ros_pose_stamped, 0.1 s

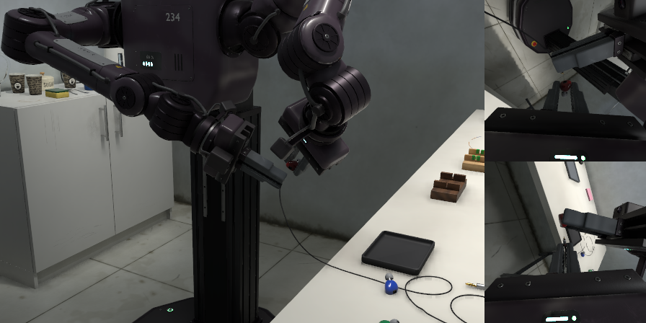R 299 373 94, -23 86 -45, 23 50 83, 4. L 254 385 112, -52 -54 -67, -11 -73 68, 18. Camera 1038 751 360, -82 -50 -27, -52 86 0
right_pose: {position: {x: 0.2988, y: 0.3731, z: 0.0943}, orientation: {x: -0.041, y: -0.851, z: -0.498, w: 0.160}}
right_gripper: {position: 0.0037}
left_pose: {position: {x: 0.2540, y: 0.3851, z: 0.1124}, orientation: {x: 0.900, y: -0.148, z: -0.231, w: 0.338}}
left_gripper: {position: 0.0181}

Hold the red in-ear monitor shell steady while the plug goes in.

right_pose: {position: {x: 0.2942, y: 0.3733, z: 0.0968}, orientation: {x: -0.035, y: -0.858, z: -0.494, w: 0.136}}
right_gripper: {position: 0.0000}
left_pose: {position: {x: 0.2538, y: 0.3851, z: 0.1125}, orientation: {x: 0.900, y: -0.148, z: -0.230, w: 0.338}}
left_gripper: {position: 0.0086}
